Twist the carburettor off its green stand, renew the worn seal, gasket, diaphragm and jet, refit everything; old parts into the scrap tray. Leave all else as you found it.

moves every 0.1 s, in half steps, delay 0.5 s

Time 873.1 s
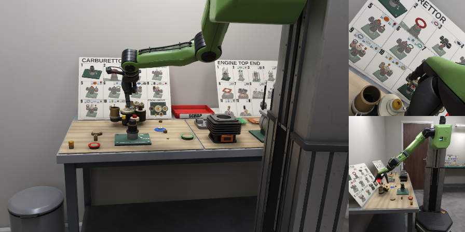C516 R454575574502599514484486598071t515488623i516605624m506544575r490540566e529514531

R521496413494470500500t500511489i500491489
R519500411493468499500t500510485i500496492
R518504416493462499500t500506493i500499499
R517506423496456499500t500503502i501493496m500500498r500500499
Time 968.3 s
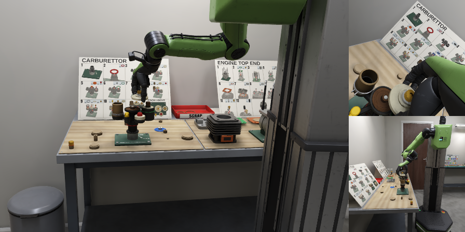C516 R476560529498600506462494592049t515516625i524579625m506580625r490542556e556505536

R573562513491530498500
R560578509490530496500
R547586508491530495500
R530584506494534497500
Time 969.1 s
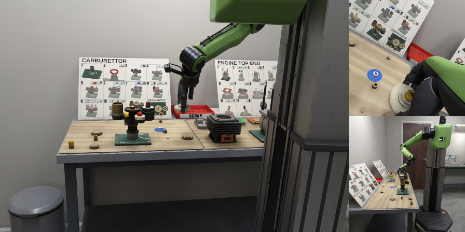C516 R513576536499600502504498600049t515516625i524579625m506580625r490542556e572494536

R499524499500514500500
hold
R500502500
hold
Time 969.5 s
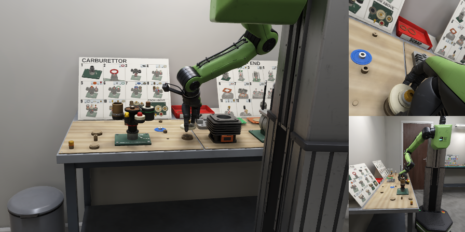C516 R516594536500600499533501594049t515516625i524579625m506580625r490542556e572510523

hold
Rt502531492i498483497m500486497r500501500
Rt501511498i499494499m500495499r500501500
Rt500499500i500501500m500501500r500499500
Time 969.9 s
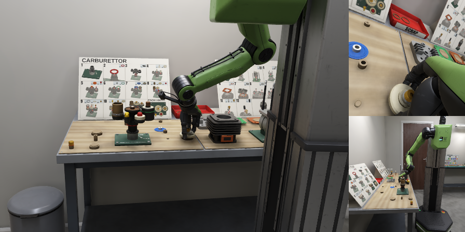C516 R516597536500600499539501592049t515516625i524579625m506580625r490542556e571513520

Rt500498500i500502500m500502500r500499500
Rt500497500i500503500m500503500
Rt500497500i500504500m500504500
Rt500489500i499510500m500510500r500499504
Rt500492500i499506500m500506500r500498506
Rt500496500m500501500r500498506
Ri500499500r500499505
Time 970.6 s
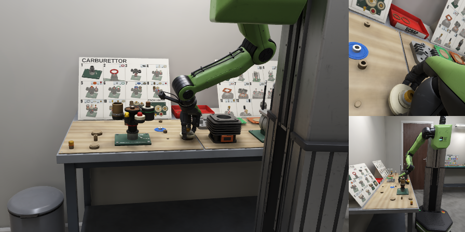C516 R516597536500600499539501592054t515513625i525581625m506582625r490542556e571513520

R500496500r500500504
R500476500504500501500t500501500
R499450499507498501500t500503500i500496500m501496500
R490428496508488500500t500511500i500488500m501488500r500500501
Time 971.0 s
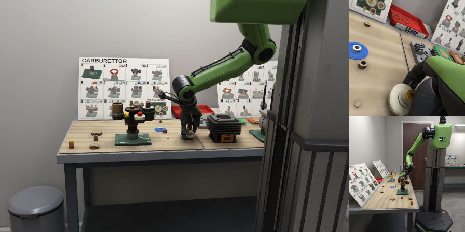C516 R516597536500600499539501592071t515504625i524589625m506590625r490540561e571513520

R477416495508476500500t500511500m500488500
R467410494506462500500t500510500i500488500m500488500
R459410492506452500500t500510500i500488500m500488500
R452416491506450500500t500509500i500494500m500495500
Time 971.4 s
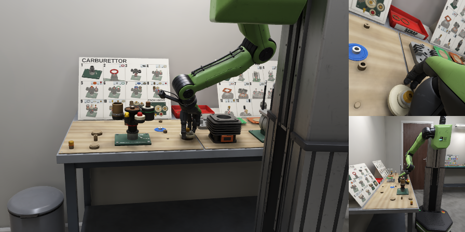C516 R516593536499600501538500592068t515505625i524588626m506588625r490540565e572511523

R443426488506450500500t500509500i500495500m500495500
R429444483504456498500t501508498i499494499m500494498r500500499
R414460481503464500500t500502500i500498500m500498500r500501500
R406478481501474499500t501509498i499495499m500496499r500500499
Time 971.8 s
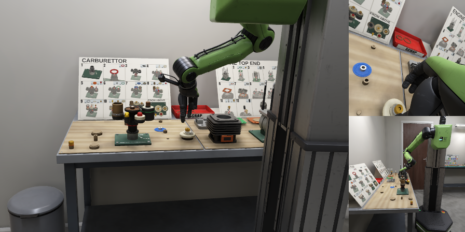C516 R510575535498600506517495598042t515517625i524574626m506573626r490540566e569498535

R402492480498478496500t502519494i499491497m499492497r500500497
R400498478496480496500t500499500i500501500m500501500r500500501
R403500481496480496500t499492502i501505501r500500501
R422502485496482496500
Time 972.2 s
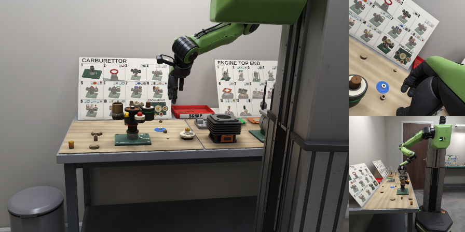C516 R496560533497600508482491598022t515528624i523565625m506565625r490540566e560492542

R444500489497486497500
R473500494
R493500499
hold
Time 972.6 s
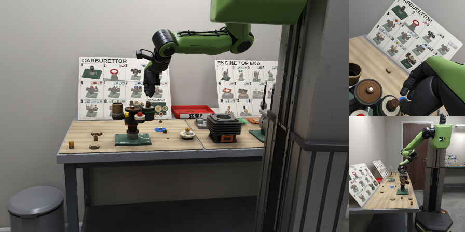C516 R475558528499600505466494594012t516536622i523562624m506562624r490540565e551513530

hold
R500516500499500501500
R500532500496500502500
R501536499494500500500
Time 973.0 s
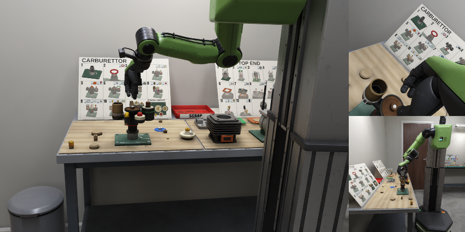C516 R464558526500600503458497591023t515528624i524566625m506566625r490540566e545518526

R501532499494500500500
R500528500
R499522501497500500500
R500512500
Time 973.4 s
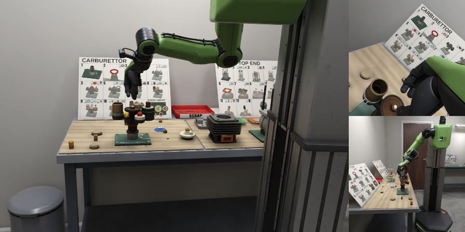C516 R464561526500600502458498591023t515528624i524566625m506566625r490540566e546519526

hold
hold
Rt500505500i500497500m500497500
Ri500496500m500496500
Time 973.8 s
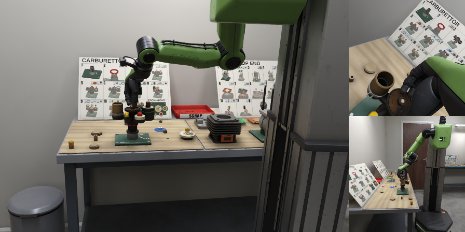C516 R465568526500600499458501591023t515528624i524566625m506566625r490540566e548520523

Rt500505500i500496500m500496500
Rt500504500i500496500m500496500
Rt500504500i500495500m500496500
Rt500504500i500495500m500496500
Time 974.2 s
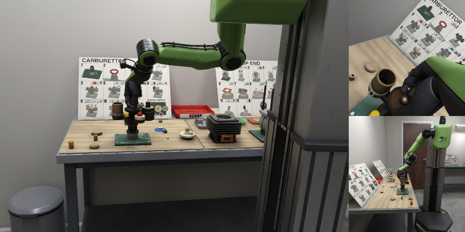C516 R465568526500600498458501591020t515530624i524565625m506564625r490540566e548520523

Rt500499500i500495500m500496500
Rt500502500i499499500m500499500
Rt501507498i499498499m500498499r500500498
Ri499500499m500499499r500500497
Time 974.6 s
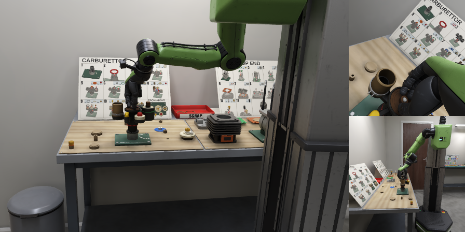C516 R465568526500600498458501591010t515534625i524560625m506559625r490540566e548520523

R500500500t501508498i500497499m500497499r500500497
R500494500r500500497
R500486500503500500500t500506498r500500497
R499478499
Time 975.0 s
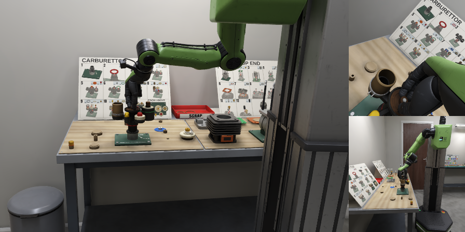C516 R465568526500600498458501591009t515534625i524558626m506558625r490540565e548520523

R499476499503502500500
R500474500503502500500r500501499
R501476499504500501500
R501484499
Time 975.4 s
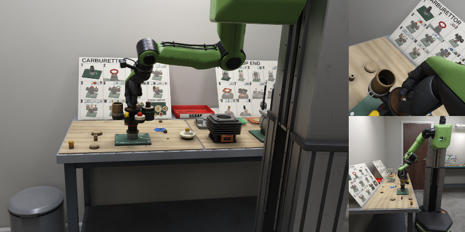C516 R465567526500600499458501591008t515536624i524559626m507558625r490540561e548520524

hold
hold
hold
hold
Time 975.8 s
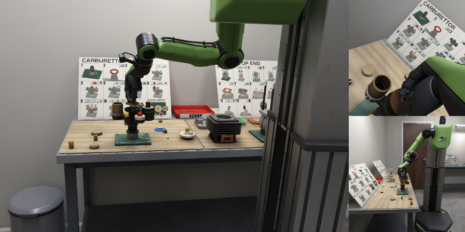C516 R465562526499600501459498591008t515536624i524559626m507558625r490541560e547518526

hold
hold
R499500499
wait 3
R515498519506500500500
R533498544511502502500
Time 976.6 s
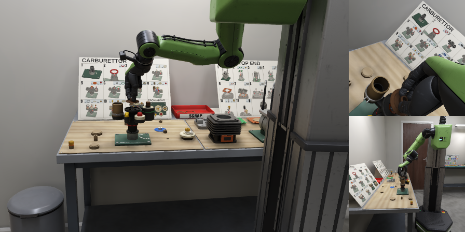C516 R465561526499600502459498591008t515536624i524559626m507558625r490541559e546518526

R551500569517506505500
R566502588519508504500
R569510596518510501500
R571518601518512498500
R571522601517516496500
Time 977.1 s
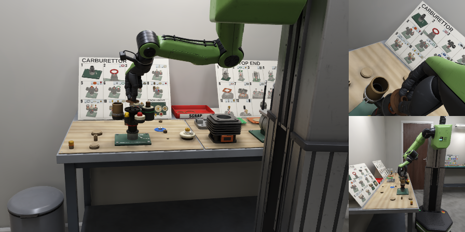C516 R467561529499600505459495591008t515536624i524559626m507558625r490541559e549513531

R568524601517516496500
R569524602515518495500
R571524603515520495500
R568524603514518494500
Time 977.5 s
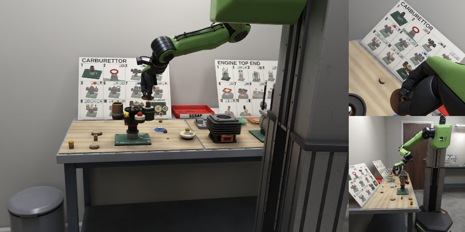C516 R481562549498598519465482592008t515536624i524558626m507558625r490541559e553488547

R562522607511514497500
R551522610506510500500
R540520613500504503500m499496498r500501499
R529518614492496509500
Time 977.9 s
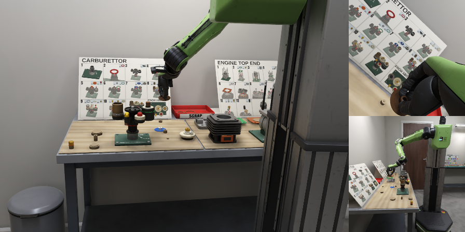C516 R496568572504595530476472593008t515536624i524558626m507558625r490541559e551477552

R518514610482490513500
R508510597479484514500
R502506583481480515500
R500506568488480513500
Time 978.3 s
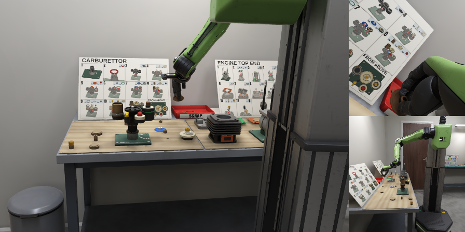C516 R509573596508593535484467593008t515536624i524558625m507558625r490541559e552476551

R498506552493484513500
R497506527498490509500
Rt499505499
hold
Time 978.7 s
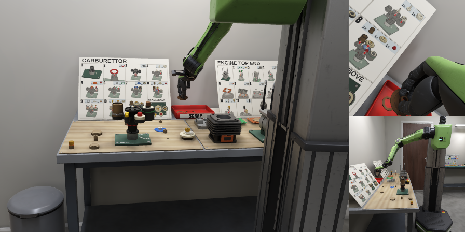C516 R513576619497597523479477595007t515536624i524558625m506558625r490542559e552480550

hold
hold
Rt500505499m500498499r500499501
hold
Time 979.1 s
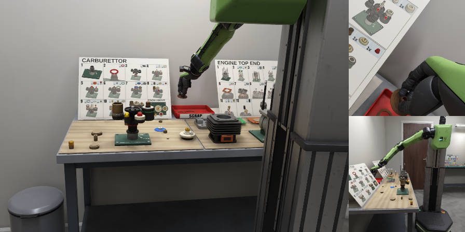C516 R513577628488598517471480594007t515536624i524558625m506558625r490542559e551488548

R500498500
Rr500500501
hold
hold
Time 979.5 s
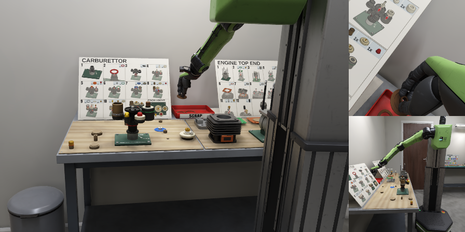C516 R513578628488598517471480594008t515535625i524558625m506558625r490542559e551488547

R500502500
R499516499e500516500
R499532499e500534500
R499546501e498550496
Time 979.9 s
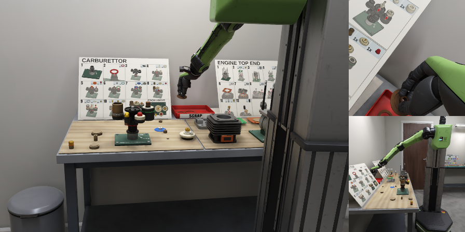C516 R513577628488598517471480594008t515535625i524558625m506558625r490541560e551488548

R500550503e497556494
R500548500e498552496
R500544500e499546499
R499540499e500540500
R500530500e502524507
